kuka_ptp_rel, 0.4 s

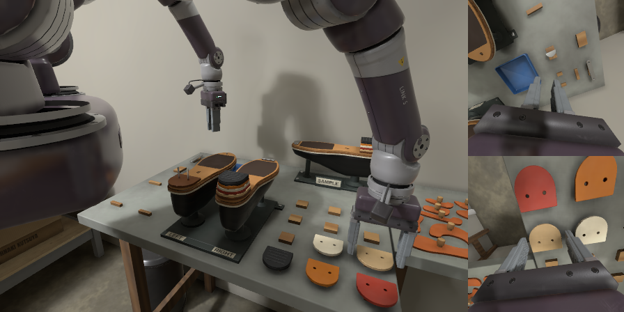R joints 9 71 15 61 1 34 -41, 547 -261 25, 0 1 -100, -53 85 1, 73. L joints 15 38 23 81 0 38 -17, 496 303 179, 0 1 -100, 5 100 1, 24. Torso joints 801. Base. Camera 107 -452 359, 50 80 -32, 85 -53 -1

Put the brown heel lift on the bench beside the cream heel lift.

R: PTP_REL {A1 -2.43, A2 -15.85, A3 3.45, A4 13.18, A5 0.02, A6 -0.91, A7 2.42}
R: GRIP(78.2)
L: PTP_REL {A1 0.03, A2 -0.06, A3 0.02, A4 0.06, A5 0.02, A6 -0.04, A7 -0.04}
